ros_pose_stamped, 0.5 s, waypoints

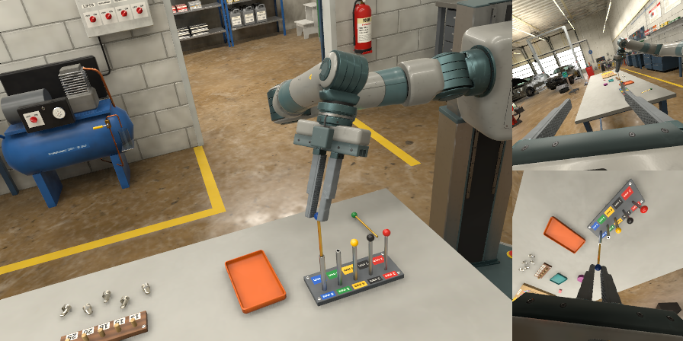R 477 -683 216, 35 -32 -88, 68 73 1, 15. L 542 36 290, 19 -98 -7, -97 -18 -15, 128. Camera 1068 -781 664, -87 0 -50, 8 99 -15
right_pose: {position: {x: 0.4772, y: -0.6830, z: 0.2163}, orientation: {x: 0.357, y: 0.901, z: -0.088, w: 0.231}}
right_gripper: {position: 0.0147}
left_pose: {position: {x: 0.5418, y: 0.0361, z: 0.2901}, orientation: {x: 0.527, y: -0.508, z: 0.558, w: 0.390}}
left_gripper: {position: 0.1280}

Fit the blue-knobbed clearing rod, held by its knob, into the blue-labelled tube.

right_pose: {position: {x: 0.4774, y: -0.6835, z: 0.1780}, orientation: {x: 0.357, y: 0.901, z: -0.088, w: 0.231}}
right_gripper: {position: 0.0094}
left_pose: {position: {x: 0.5418, y: 0.0361, z: 0.2900}, orientation: {x: 0.527, y: -0.508, z: 0.559, w: 0.390}}
